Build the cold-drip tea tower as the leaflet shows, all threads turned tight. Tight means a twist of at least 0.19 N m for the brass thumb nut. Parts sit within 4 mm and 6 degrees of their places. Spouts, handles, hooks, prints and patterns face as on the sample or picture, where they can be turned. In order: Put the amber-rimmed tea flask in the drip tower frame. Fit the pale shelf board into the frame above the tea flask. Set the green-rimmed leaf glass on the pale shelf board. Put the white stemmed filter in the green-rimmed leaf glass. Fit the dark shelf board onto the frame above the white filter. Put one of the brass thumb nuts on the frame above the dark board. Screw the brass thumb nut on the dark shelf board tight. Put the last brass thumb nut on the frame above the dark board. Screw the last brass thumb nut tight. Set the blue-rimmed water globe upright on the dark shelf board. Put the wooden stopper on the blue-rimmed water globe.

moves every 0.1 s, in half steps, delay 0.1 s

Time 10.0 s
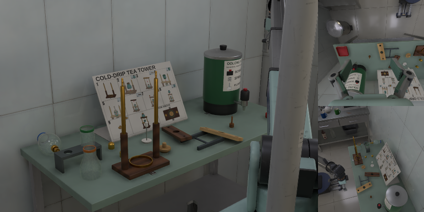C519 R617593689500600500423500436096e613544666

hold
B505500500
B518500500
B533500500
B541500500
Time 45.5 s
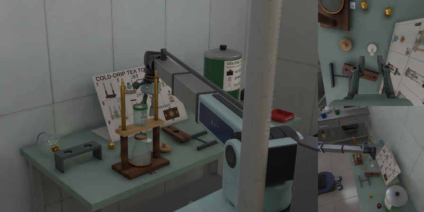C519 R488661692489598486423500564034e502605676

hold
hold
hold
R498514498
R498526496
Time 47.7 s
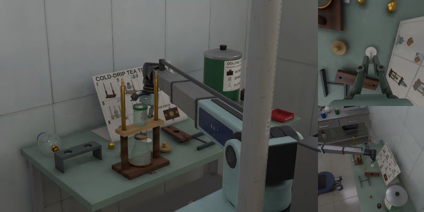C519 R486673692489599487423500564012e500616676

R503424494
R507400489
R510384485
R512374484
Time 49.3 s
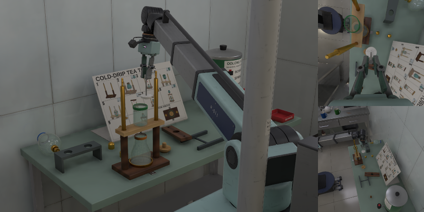C519 R487611660489599487423500564012e502562648

R480466371
R481468377
R484482401
R489494429
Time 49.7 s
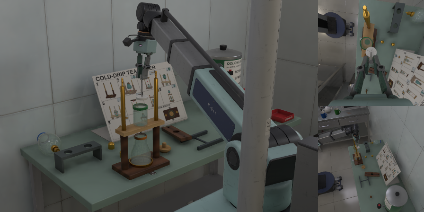C519 R483605639489599487423500564012e500558627

R493502461
hold
R499500494
hold
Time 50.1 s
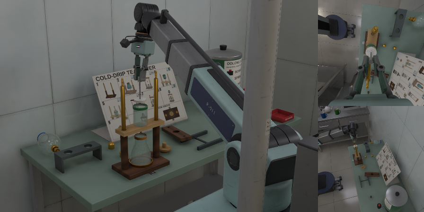C519 R482605632489599487423500564012e499557619

hold
R500514500500498500500
R500526500
R500536500
R500540500
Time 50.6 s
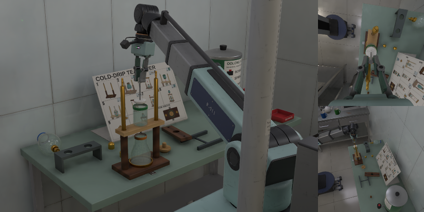C519 R482606632489599487423500564012e499559618

R502544500
R500552500
R500560500
R500562500
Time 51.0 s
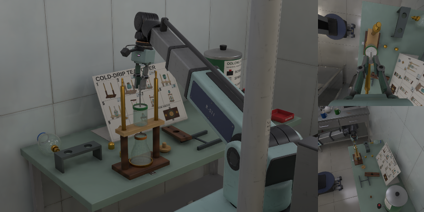C519 R482614632489599487423500564012e499565618

R500558500
R500550500
R500540500
R500530500
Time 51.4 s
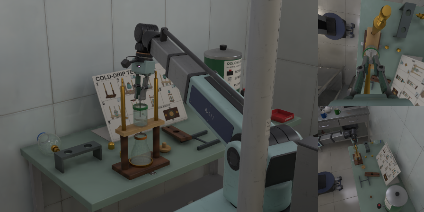C519 R482624632489599487423500564012e499574618

R500518500
hold
hold
R500504500500500500511
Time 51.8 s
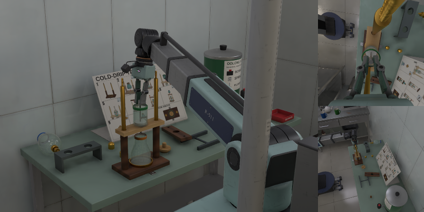C519 R482627632489599487423500564012e499577618

hold
hold
hold
R500496500
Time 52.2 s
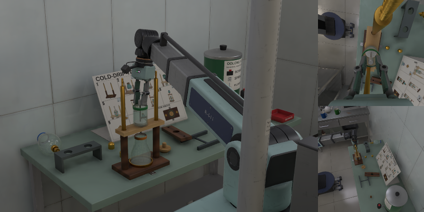C519 R482628632489599487423500564024e499577618

R500478504
R501458510500500500523
R490448535
R480450567500500500540
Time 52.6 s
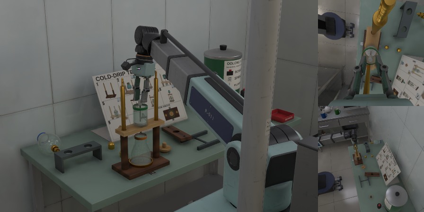C519 R482624633489599487423500564031e499575618

R472466598500496500530
R478486617502490500510
R500520617504478500500
R523550608506466499500
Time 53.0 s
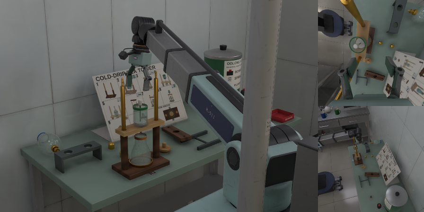C519 R479619649489599487421500561075e495569632

R544574597506458499500
R557584590506454497500
R561590585506454497500
R562592583506452497500
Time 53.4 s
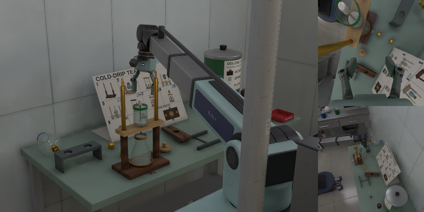C519 R486630665493599488409499541075e498577647

R562592581506452497500
R562592581506452497500
R562590583504452498500
R562592583504452498500
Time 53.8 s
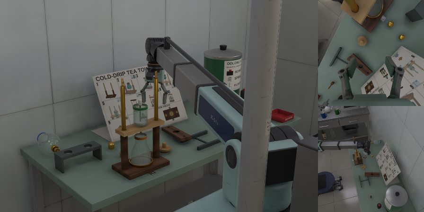C519 R496646678498599489401499515075e504590660

R562592583504452498500
R562592583504452498500
R562590583502452498500
R560590583502452498500
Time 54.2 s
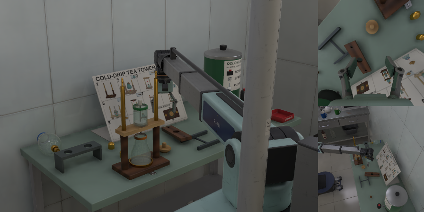C519 R505659690501600490400500491075e511603672

R560590579502454496500
R555588572502456496500
R543580553500468498500
R528566531500480498500
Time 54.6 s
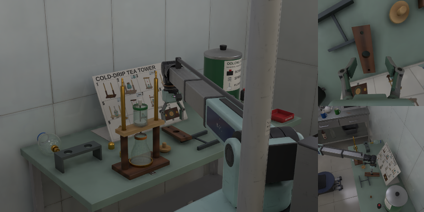C519 R516676705506600492408502462075e517617684

R514544512
hold
hold
hold
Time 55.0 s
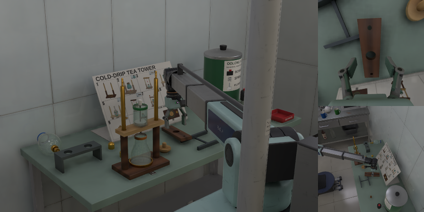C519 R518683708507599492410503456075e520624688

hold
R500514498
R502526498
R502536496
R504534498
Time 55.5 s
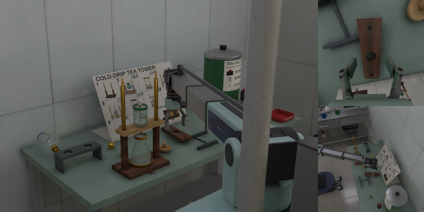C519 R519684707507599492410503457075e520626688

R502528498
R502522498
hold
R500508500
